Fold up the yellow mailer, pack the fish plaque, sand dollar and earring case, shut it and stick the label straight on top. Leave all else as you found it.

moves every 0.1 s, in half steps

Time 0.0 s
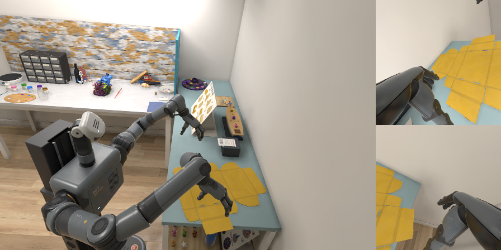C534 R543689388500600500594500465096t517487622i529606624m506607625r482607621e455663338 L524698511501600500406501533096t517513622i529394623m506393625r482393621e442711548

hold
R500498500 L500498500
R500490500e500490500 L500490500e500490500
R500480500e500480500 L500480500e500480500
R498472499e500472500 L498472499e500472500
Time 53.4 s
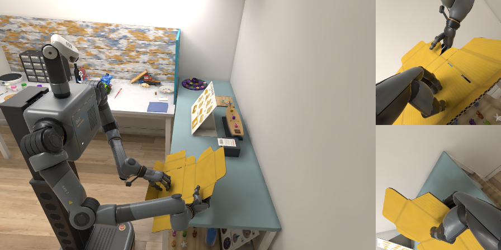C534 R536714423508498600577564495023t517525623i525564625m506564624r486567621e422690373 L488742446549587497415549517024t517471623i526431624m506430624r485430621e399702530

Rt500504500i500495500m500495500r500496500
Rt500504500i499495500m500495500r500496500
Rt500504500i499494500m500495500r500496500
Rt500504500i499494500m500495500r500496500
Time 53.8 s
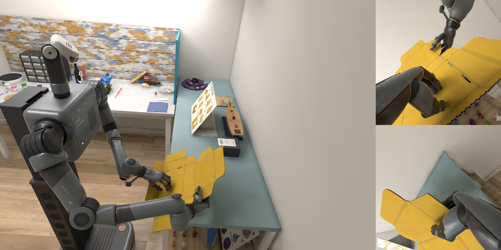C534 R535715423508498600577564495011t517530623i524557625m506557625r486561621e422690373 L488742446549587497415549517024t517471623i526431624m506430624r485430621e399702530

Rt500505500i499494500m500495500r500496500
R503502500t500505500m500501500r500496500
Rt500505500r500496500
Rt500505500r500496500
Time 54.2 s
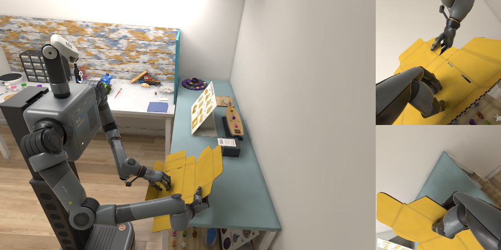C534 R535714423508498600577564495002t517536624i524552625m506556625r487556621e422690372 L488742446550587497415549517024t517471623i526431624m506430624r485430621e399702530

Rt500502500i500497499m500498500r501494500
R503502500500500497500t501511496i499491496m500495498r500498499 L507516504502498507500
R500500500499502492500t503520491i499486494m500493497r500496498 L509514505501498517500
R497500500498502487500t503525489i499485494m500493497r500495498 L509514505502500525500
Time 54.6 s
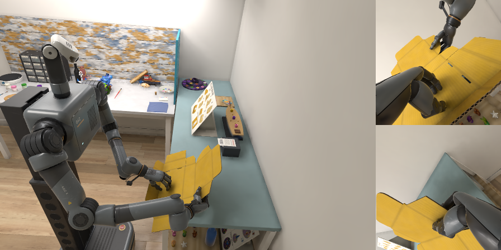C534 R535714423509498600579560494000t516537623i524551625m506553624r487555621e421691373 L488741446543590497411543517027t517474623i526431624m506431624r485430621e399702529

R494502500498502485500m500494497r500496498 L509514505503500530500m500499501
R492504501499500486500i499484493 L510516504504498532500t500502500i500498501
R489506501499500489500t504524490r500495498 L509516502504498532500m500498501
R486508504498500487500r500495498 L507518504504500532500i500497502m500497502
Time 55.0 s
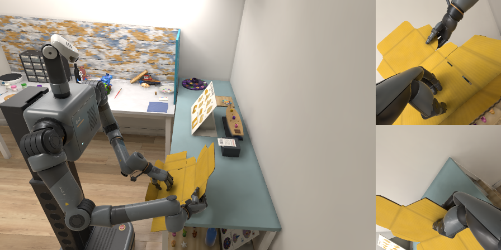C534 R533714423509499600586551492000t516537623i524549625m506553624r487556621e417693373 L489740446525597499405524518028t517477623i525433623m506432623r485430621e402702526

R482510505498500487500 L507520504502500531500i500496502m500496502
R478514507499500489500 L506522502502500534500i500494502
R474514509499498489500t505524490i499487494r501493497 L507520504502500534500i501491502m500493502
R470516510498498490500 L507520504502500531500i501489503m500491503r500498501
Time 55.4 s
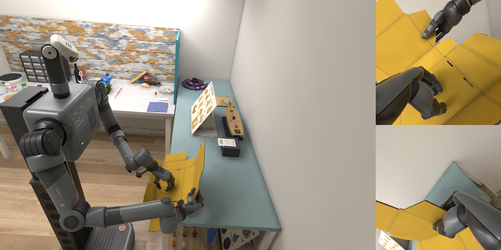C534 R528716423510500599591541491000t515537623i524549624m506555624r486559622e412696374 L489740447504600500402504518024t517477623i525437623m506435622r485431620e407702523

R462510510499498492500 L507520501501500523500i501487503m500490504
R455506511499498492500 L504518501501500514500i501485503m500488504r500497501
R451506513500498494500 Li502483503m500488504r500496501
R451506510501498496500 Li502482503m500487504r500499500
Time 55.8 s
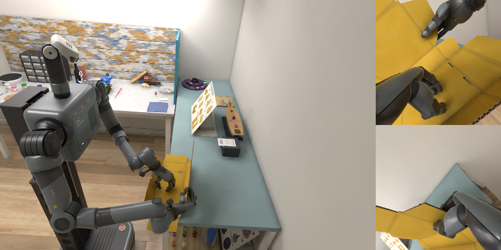C534 R519716424510501599594533490000t515537623i524548624m506555624r486561622e402699374 L489741447497600500402497517027t517477623i525435624m506432624r485428621e409702521

R455510509502498494500 L504518501502502504500i502481503m500488504
R459516507501498493500 L504518501i502483502m500489503
R459526507500498494500t507524490i499489495m500492497r501489495 Li502483502r500501500
R465532507500498497500
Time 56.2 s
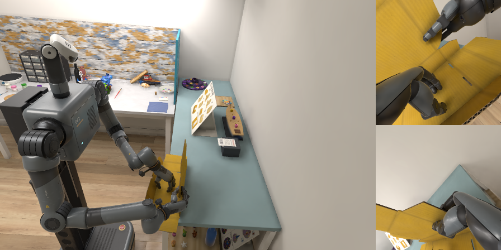C534 R511716425510500599596525490000t516537623i524548624m506554624r486559622e393700375 L489740447497600500402497518032t517477623i526429625m506428625r485429621e410702521

R480530504t504525489i499487494r500495498 Li501486501
R496524502
Lm500494502
Li501489500m500495502
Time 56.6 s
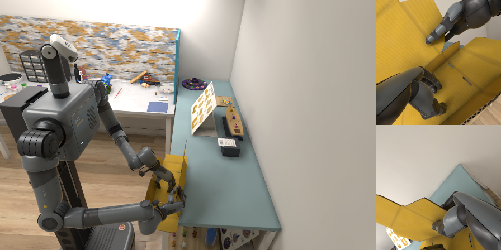C534 R508718426510500600597524491000t517537623i524549624m506553624r487556620e391701376 L489740446497600500402497518034t517477623i526427625m506427625r485429621e410702521

hold
R502516501498500499500 Li501491500
R494514500498502487500 Li501494501m500495502
R489512501497502476500i499485493 Li500495501m500495502
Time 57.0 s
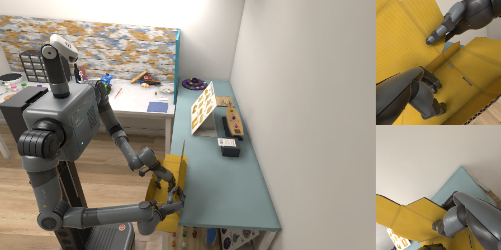C534 R507718426510500599598520490000t517537623i524549624m506553624r487556620e389701377 L489740446497600501402497518034t517477623i526424625m506428625r485429621e410702521

R486510501495504472500 Li500496501m500495502
R483510501497504470500 Li500497501
R479514503497502470500 Li500498501
R480516501497500473500e488502514 Li500498501m500495501
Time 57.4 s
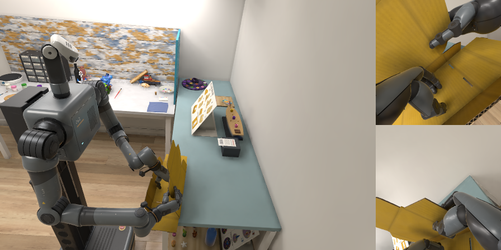C534 R502718426513500599599493487000t516537623i524549624m506554624r486558621e385703384 L490740446497600500402497518033t517477623i526426625m506428625r485429621e410702521

R489512501498500485500 Li500498500
R503508500500500500500 Li500499500m500496501
R521502497503498518500 Lm500497501
R537496495502498531500 Li500500501
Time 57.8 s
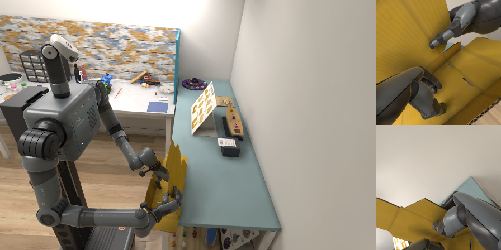C534 R503718426512500599599497488000t516537623i524549624m506554624r486558621e386703382 L490740446497600500402497518033t517477623i526426625m506428625r485429621e410702521

R544496496502500537500
R545498494505500537500 Li500501500m500498501
R546500496504500535500 Li500501500
R551502494502500537500 Li500501500
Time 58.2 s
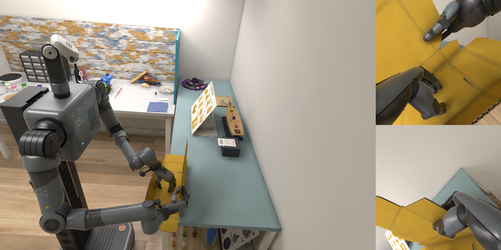C534 R513716425512500599597523488000t516537623i524549624m506553624r486557621e393700374 L490740446497600500402497518033t517477623i526427625m506428625r485429621e410702521

R553508494504500535500 Li500501500
R555512492504500532500 Li500502500m500498501
R555516492502500531500 Lm500499501
R548516494502500525500
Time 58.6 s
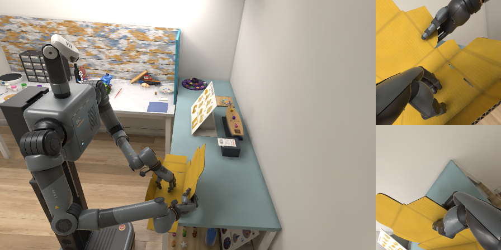C534 R524718424512500599589545490000t516537623i524550625m506553624r487556620e405696371 L490740446497600500402497518032t517477623i526428625m506429625r485429621e410702521

R528510495501500514500 Li500503500
hold
Rt505524490i499483492m500494497
hold
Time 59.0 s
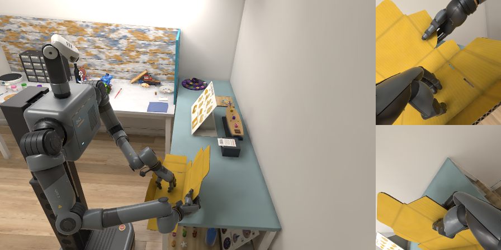C534 R526719423512500599587548490000t516537623i524550625m506553624r487555620e409695371 L490740446497600500402497518032t517477623i526428625m506429625r485429621e410702521

Li500503500
Rt506530486i498480490m500492496r500498499 L498514506t500504500i500498500m500494501r500496500
Rt506533483i498478488m500491495r500497499 L506498511502500504500t500510500i501492500m500486500r499490500e511496509
Rt507534483i498477488 L515484516502504501500t500515500i502484500m500479500r499487500
L522484517500506500500m500482499r499489500
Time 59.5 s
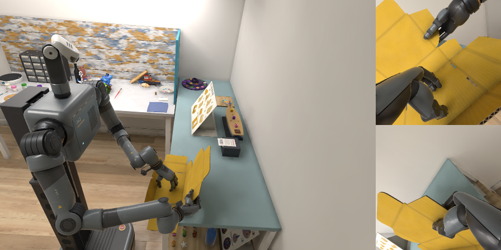C534 R526719423512500599587548489000t516537623i524550625m506552624r487554620e409695370 L492739448497600501402496520052t517486624i527420625m506416625r484420621e412701522

R502500501 L523494520498506499500i501494500m500496500
R506502505500498500500 L521500518500508497500m500504500
R513502509500494500500 L521500518500508497500
R516502509500492500500 L523502520498506496500
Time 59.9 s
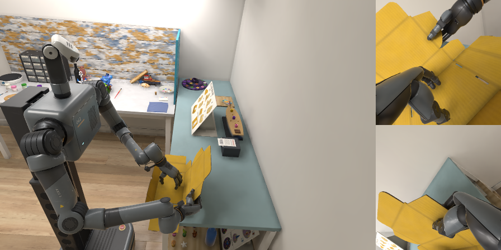C534 R527719423511500599587548490000t517538623i524550625m506552624r487554620e412694371 L496738451498600501403498525063t516493623i527413625m506412625r484414621e414700526

R519500509500494500500 L524502518498506496500
R516500509499494502500 L523502520498508496500
R512500508500494500500 L518506516500506497500
R507500504 L511522509500504497500
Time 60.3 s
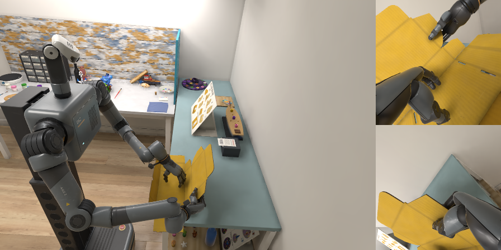C534 R531719425506500600587549495000t517538623i524550625m506552624r487554620e418692373 L501739456501600500405501530063t516493623i527414625m506413625r484414621e415699529

L503530503
L499520502500500500500
L496518502
R503500500
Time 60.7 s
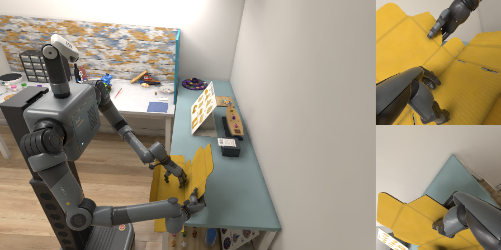C534 R531719426505500600588548496000t517538623i524550625m506552624r487554620e418692373 L503741456502600499405502531063t516493623i527413625m506414624r484414621e415699529

hold
Lt501499501
Lm500499501
R503498500
R503496500
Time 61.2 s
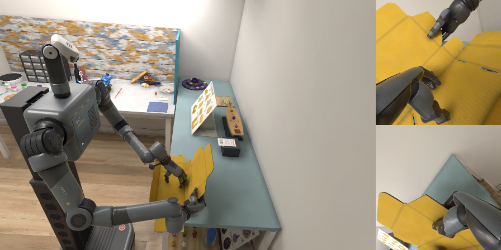C534 R531719426505500600587548495000t516538623i524550625m506552624r487554620e418692373 L503741456502600500405502531062t516493624i527414625m506414624r484414621e415699529

Lt501498500m500500501
R503498500 Lt501493500i500503500m500502500
Lt501487499i500506500m500503500
Rt506530486i498478489m500493496 Li500506500m500504500
Rt503514495i499490496m500497498r500499500 Lm500503500
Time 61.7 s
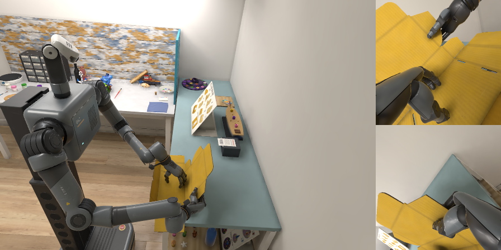C534 R531719426505500600588548495000t516538623i524550625m506552624r487554620e418692373 L503741456502600499405502531057t516489623i527416625m506415624r484414621e415699529

Rt500499500i500501500m500501500r500501500 Lt501494500i500503500m500501500
Ri500501500 Lt501498500i500501500
Rt500499500i500502500m500501500r500502500 Lt501499500m500499500
Rt501499500i500502500m500502500r500502500 Lt501501501i500499500
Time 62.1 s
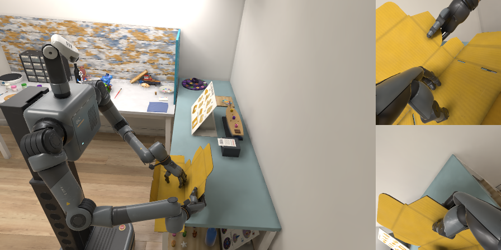C534 R531718426505500600588548495001t516535623i524552625m506554624r487556620e418692373 L503741456502600499405502531056t516489623i527416625m506416624r484414621e415699529

Rt501497500i500504500m500504500r500504500
Rt501491500i501515501m500510500r499510500 Lt501502501
Rt500487500i502517500m500514500r499510501 Lt501502500
Rt500484500i502517499m500515500r499513501 Lt501503500
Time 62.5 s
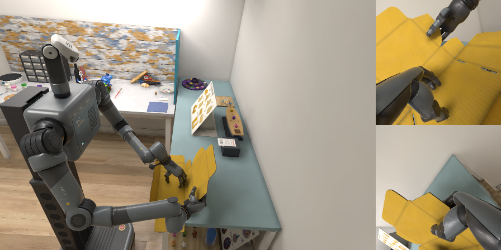C534 R531718426505500600588548496021t517527623i525565626m506564624r486565620e418692373 L503741456501600499405501531056t516488624i527416625m506415624r484414621e416699529

Rt500490500m500511500r499512501
Rt500496500r499507500 Li500498500m500499501
Ri500502500
hold
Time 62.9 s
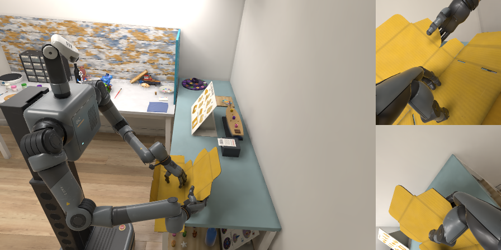C534 R531718426505500600587548496041t517518623i526575625m506575624r485576621e418692373 L503741456501600499405502531057t516489624i527415625m506416624r484414621e416699529

hold
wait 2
R501502490
R501502474
R500502455m500501500
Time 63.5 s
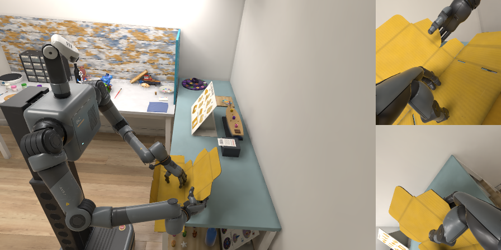C534 R531719423505500600588548495041t517518624i526576625m506575624r485576621e418692372 L503741456501600499405502531057t516489624i527415625m506416624r484414621e416699529

R499500435
R498500421499498502500
R497500412497496500500
R498498426490488496500
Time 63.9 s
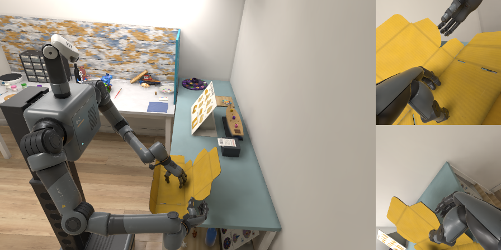C534 R530718407504501600587548496042t517518624i526576625m506576624r485576621e418689367 L503741456502600499405502531057t516489624i527415625m506416624r484414621e416699529

R497494449484478494500
R495492469478474494500
R496492480477472493500
R496492486477472493500
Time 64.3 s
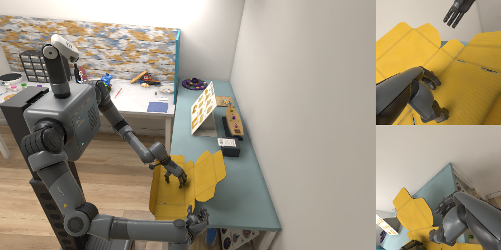C534 R528717398486516598590544505042t517518624i526576625m506576624r485576621e425683363 L503741456502600500405502531057t516489624i527415625m506416624r484414621e416699529

R495490488477472493500
R494492489477472493500
R495492490477472493500
R495492490477472493500
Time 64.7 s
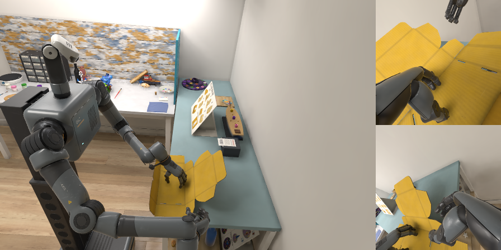C534 R526716395468533589589541517042t517518624i526576625m506576624r485576621e431676361 L503741456502600500405502531057t516489624i527415625m506416624r484414621e416699529

R496490489477472493500
R495490490477472493500
R495490490477472493500
R494492492478472494500
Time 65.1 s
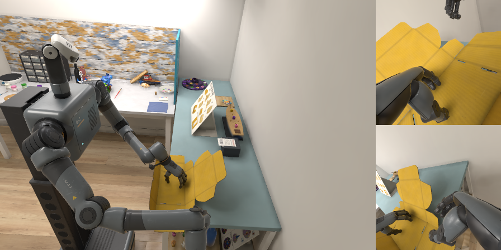C534 R524714393454548575587541527042t517518624i526576625m506576624r485576621e437670361 L503741456502600500405502531057t516489624i527415625m506416624r484414621e416699529

R494492492478472494500
R494494492477472493500
R494492492478472492500
R494492492477472493500
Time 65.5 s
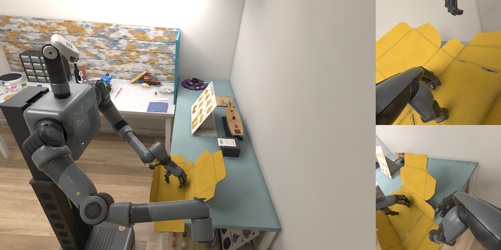C534 R521712390442563552582542540042t517518624i526576625m506576624r485576621e441666362 L503741456502600500405502531057t516489624i527415625m506416624r484414621e416699529

R492492491477472493500
R492492493478472494500e507480495
R492494493478472494500
R492494493477472493500
